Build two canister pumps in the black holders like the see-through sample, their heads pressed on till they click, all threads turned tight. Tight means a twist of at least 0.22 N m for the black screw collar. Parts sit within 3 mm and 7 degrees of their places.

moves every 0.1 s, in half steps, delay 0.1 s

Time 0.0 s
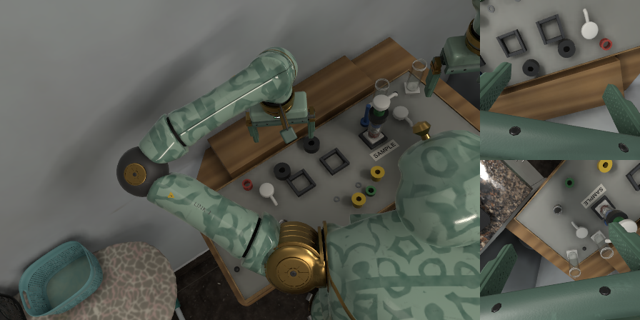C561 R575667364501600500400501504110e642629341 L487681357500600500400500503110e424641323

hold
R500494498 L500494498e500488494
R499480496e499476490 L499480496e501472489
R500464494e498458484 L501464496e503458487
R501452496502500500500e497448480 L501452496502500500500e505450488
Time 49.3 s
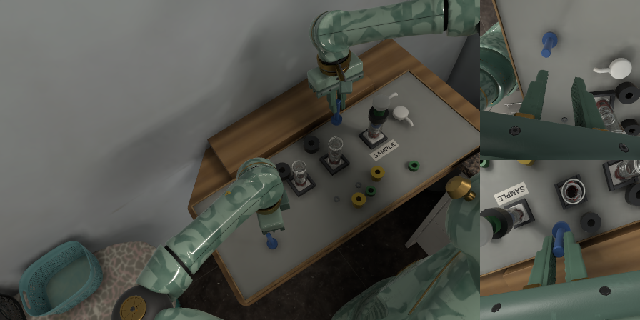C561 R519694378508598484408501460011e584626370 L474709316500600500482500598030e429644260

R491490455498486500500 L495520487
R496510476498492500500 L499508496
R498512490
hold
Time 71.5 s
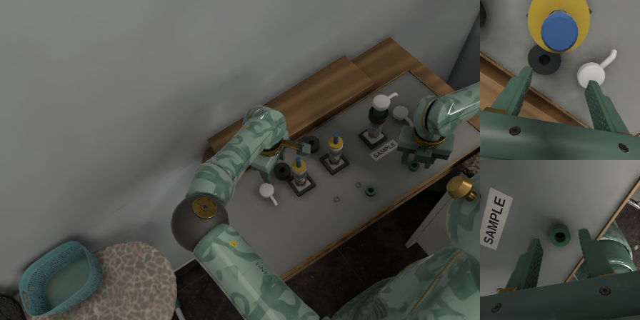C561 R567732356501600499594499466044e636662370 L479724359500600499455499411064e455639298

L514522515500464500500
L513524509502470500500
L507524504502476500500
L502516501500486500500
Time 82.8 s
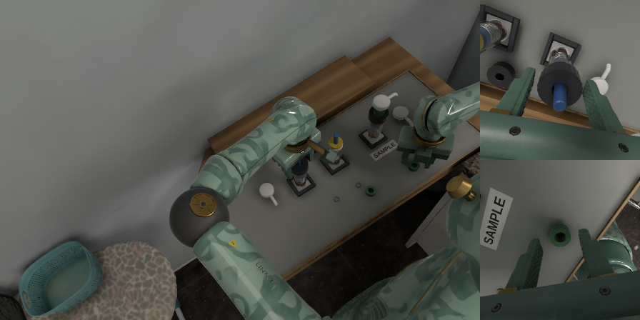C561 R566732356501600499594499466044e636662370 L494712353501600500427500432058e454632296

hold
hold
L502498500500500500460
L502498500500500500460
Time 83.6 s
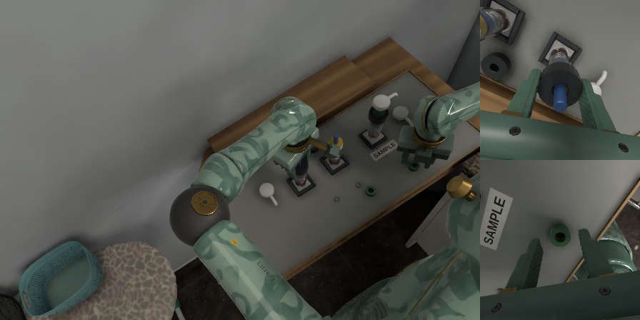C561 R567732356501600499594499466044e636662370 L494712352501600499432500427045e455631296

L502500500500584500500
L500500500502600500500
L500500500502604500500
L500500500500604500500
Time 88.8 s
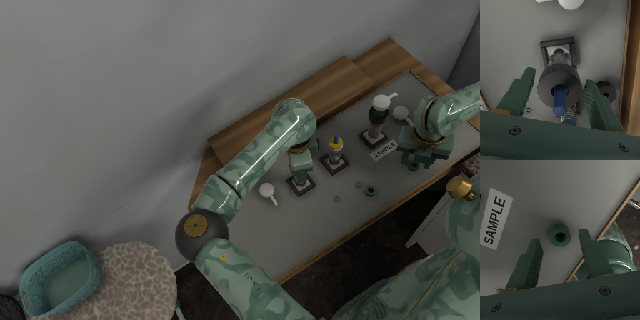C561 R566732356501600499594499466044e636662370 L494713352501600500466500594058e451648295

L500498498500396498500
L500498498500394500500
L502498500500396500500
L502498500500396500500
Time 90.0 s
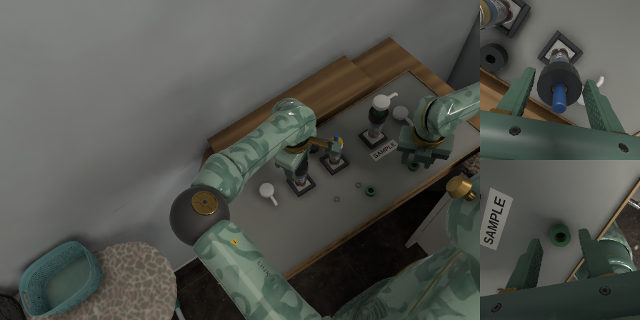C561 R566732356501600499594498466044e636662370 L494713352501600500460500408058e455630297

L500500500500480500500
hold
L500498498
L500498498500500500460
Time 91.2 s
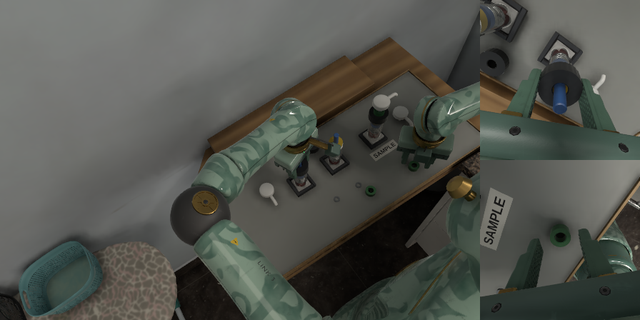C561 R566733356501600499594499466044e636662370 L494713352501600499431500427044e455631297

L500500500502604500500
L500500500500604500500
L500500500500606500500
L500500500500604500500
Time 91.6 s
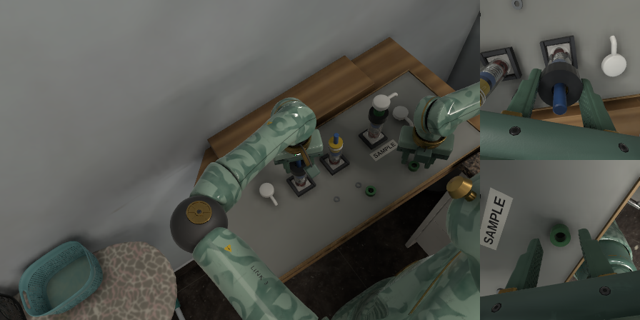C561 R566732356501600499594499466044e636662370 L494713353501600499400501499044e452639296

L500500498502604500500
L500500498502604500500
L500500500500604502500
L500500500500606502500
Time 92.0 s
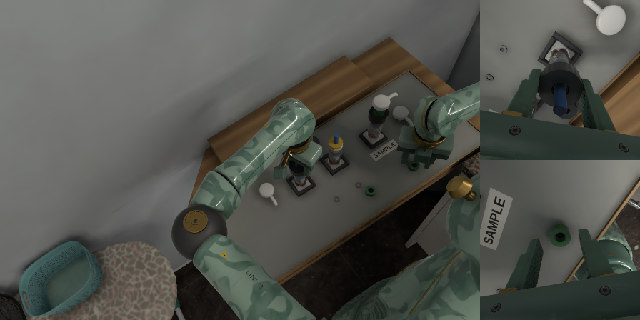C561 R566732356501600499594499466044e636662370 L494713352502600500429501570044e450645294

L500500500500606502500
L500500500500604500500
L500500500500604500500
L500500498502604500500
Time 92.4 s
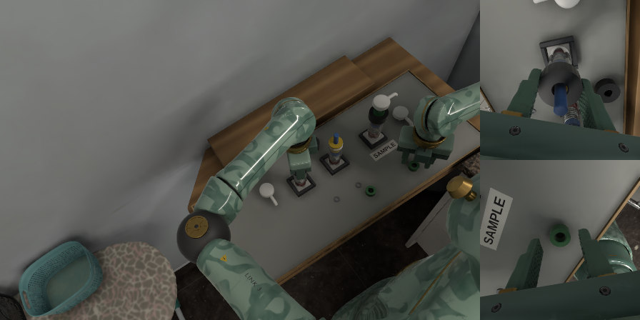C561 R567732356501600499594499466044e636662370 L494713352501600499501501600044e451651294

L500500498502604500500
L500500500500604502500
L500500500500604502500
L500500500500606500500
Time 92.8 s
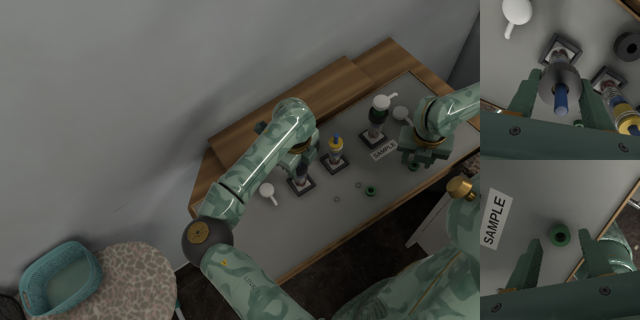C561 R566732356501600499594499466044e636662370 L494713352501600499572500569044e451657294

L500500500502606500500
L500500498502604500500
L500500500500604500500
L500500500500604502500
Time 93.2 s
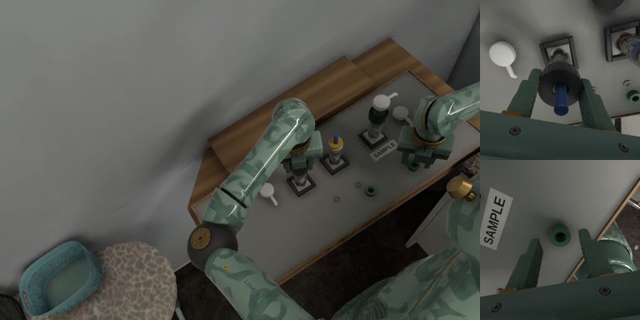C561 R566732356501600499594499466044e636662370 L494713352502600499599498486044e452664293

L500500500500604502500
L500500498502598500500
L498500499502560500500
L500500498500524502500
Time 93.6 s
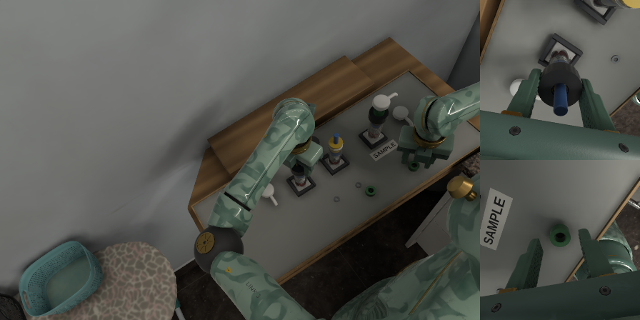C561 R567732356501600499594499466044e636662370 L494713352502600500574498432045e453668293

L500500500
hold
hold
R500508498
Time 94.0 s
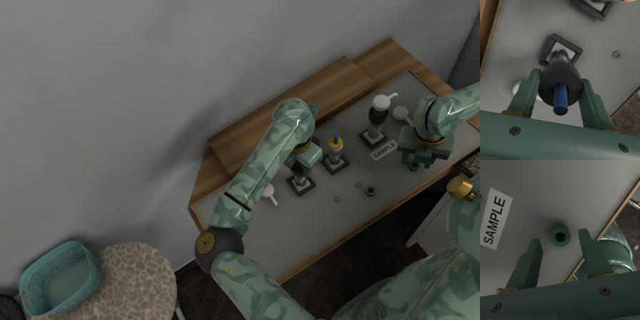C561 R567732356501600499594499466044e636662370 L494713352501600499571499430044e453668293

R499516496
R499520496
R500522498
R501516498
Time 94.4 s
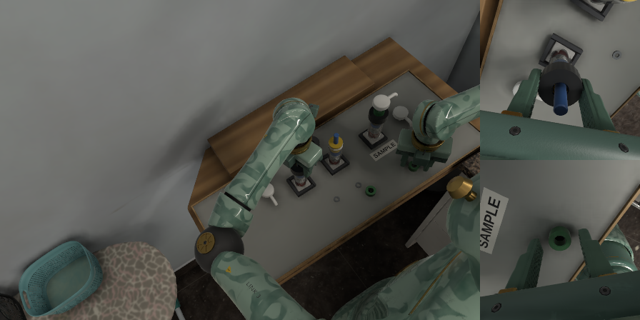C561 R566736356501600499594498466044e635664369 L494713352501600499571499430044e453668293

R501508498
R500502500
hold
hold
R500500498500500500477 L500500500500508500514
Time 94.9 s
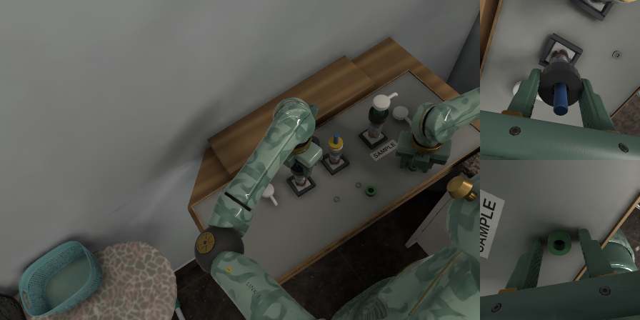C561 R566738356501600499594499466044e635665369 L494713352501600499571499430044e453668293

hold
hold
hold
R498496500500500500496 L500494498
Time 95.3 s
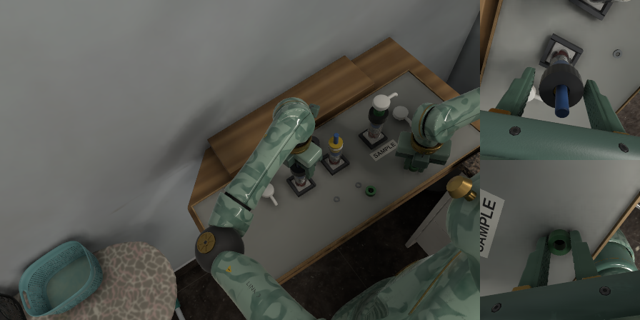C561 R566738356501600499594498466025e635665369 L494713353501600499569499428058e454668293

R489476499 L500470498
R475454498 L500442500
R450444496 L495422497500496500500
R424442494 L485418491500488500500
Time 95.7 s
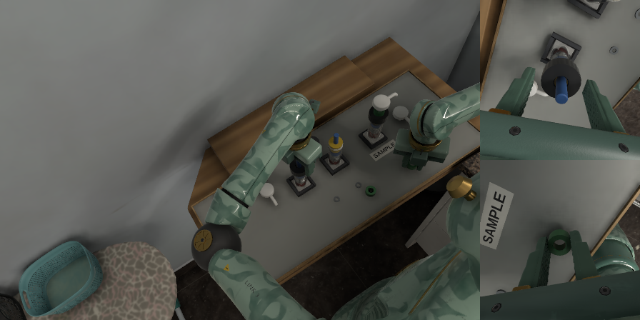C561 R564733356501600499594499466025e633663370 L494707353501600499569499427058e453664293

R411444491 L459440477500478500500
R409448492 L433470465500470500500
R409450492 L421492458500466500500
R409450492 L419506456500464500500
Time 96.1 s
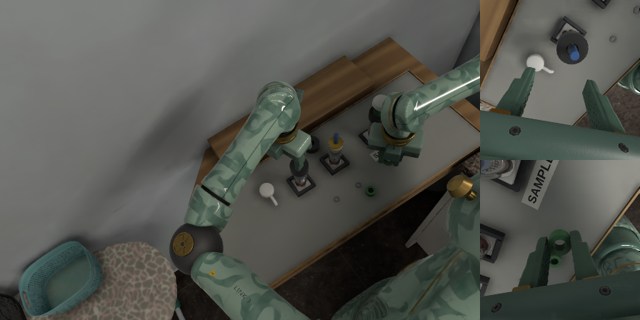C561 R546721354502600499594498466025e614657375 L485694348501600500579499439058e445653289

R409450492 L421514458498462500500
R410450494 L421516458498464500500
R412450493 L419518456500464500500
R411450491 L421518458500466500500
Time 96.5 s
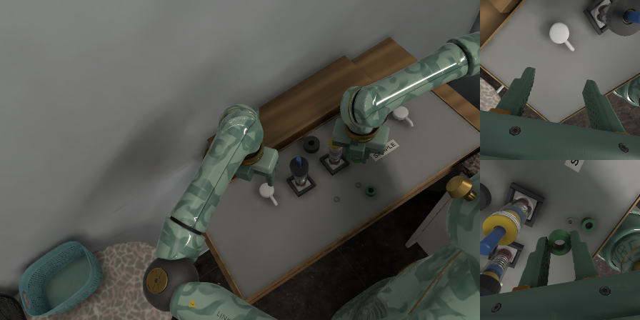C561 R526710353502600499594498466025e594649375 L467697339501600500593499463058e436653275

R409448492500500502500 L433514463498472500500
R412450493 L452510473498480500500
R416458494 L476506485
R422466495
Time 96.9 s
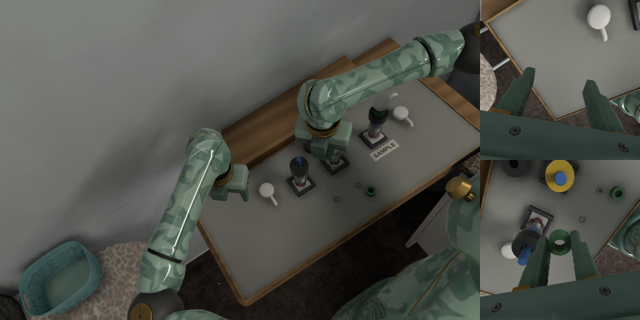C561 R506699351502600499594498466025e575642369 L452700331501600499599499484058e431654263

R446488497 L500498500
R469510500
R488514501500500502500
hold
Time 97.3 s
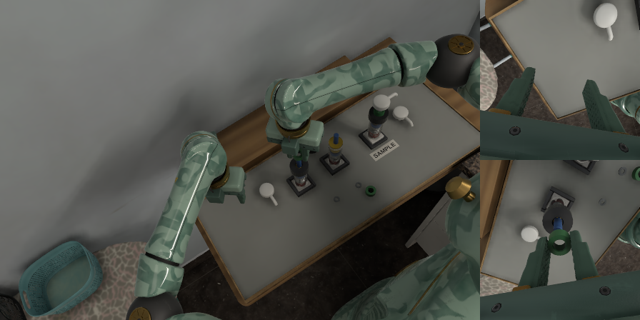C561 R493696350502600499594498466025e564641362 L451700331501600499599499485058e430655262

hold
hold
hold
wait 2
R502500500
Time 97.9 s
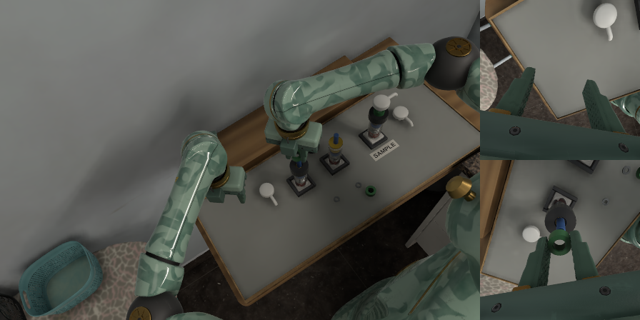C561 R492697351501600499594499466025e564642362 L452700331501600499599499485058e430655262

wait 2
R504510501
R504522501
R504536501
R502542501
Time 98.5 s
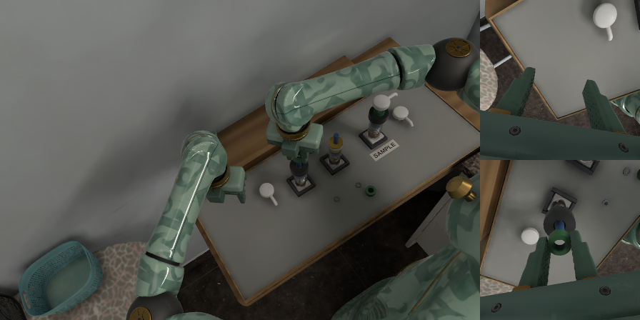C561 R493700351501600499594499466025e564644363 L452700331501600499599499485058e430655262

R500538500
R500526500
R502516500
R502508500500500500513
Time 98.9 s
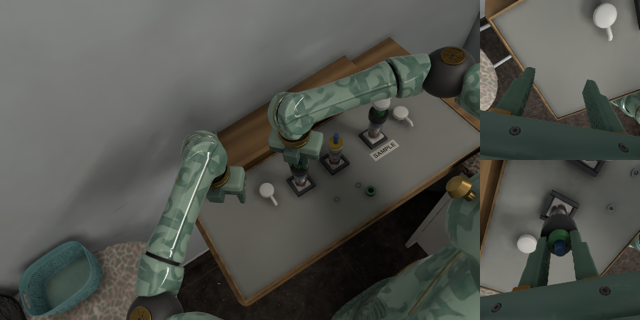C561 R493708351501600499594498466025e564649363 L452700331501600499599499485058e430655262

hold
R500500498
hold
R502494500
